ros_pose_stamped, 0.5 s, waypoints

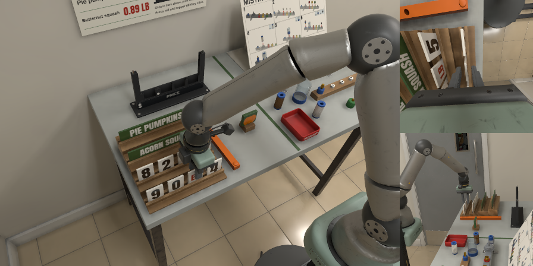R 316 -374 75, 0 0 -100, 1 100 0, 24. Camera 555 25 807, -33 -54 -77, -87 49 4
pose: {position: {x: 0.3163, y: -0.3739, z: 0.0747}, orientation: {x: 0.005, y: 1.000, z: 0.001, w: 0.000}}
gripper: {position: 0.0240}

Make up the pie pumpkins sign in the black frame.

pose: {position: {x: 0.3164, y: -0.3737, z: 0.0713}, orientation: {x: 0.005, y: 1.000, z: 0.000, w: 0.000}}
gripper: {position: 0.0000}
